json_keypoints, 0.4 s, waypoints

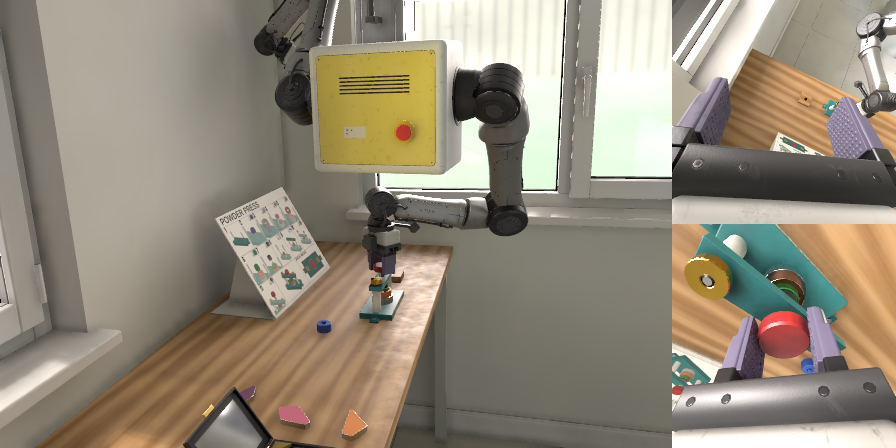R 117 64 112, 0 0 -100, -52 -86 0, 43. L 419 360 615, 33 -75 -57, -91 -40 0, 94. Base. Camera -1312 -434 620, 89 39 -25, 39 -92 -4
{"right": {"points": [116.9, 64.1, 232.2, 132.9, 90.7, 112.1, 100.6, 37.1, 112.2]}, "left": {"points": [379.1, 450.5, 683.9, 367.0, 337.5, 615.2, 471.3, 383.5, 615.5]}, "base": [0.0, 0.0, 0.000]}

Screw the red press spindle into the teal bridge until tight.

{"right": {"points": [116.9, 63.3, 235.2, 135.6, 95.8, 115.4, 97.6, 32.8, 115.0]}, "left": {"points": [379.2, 450.6, 684.0, 367.0, 337.5, 615.3, 471.3, 383.5, 615.6]}, "base": [-0.1, 0.0, 0.000]}
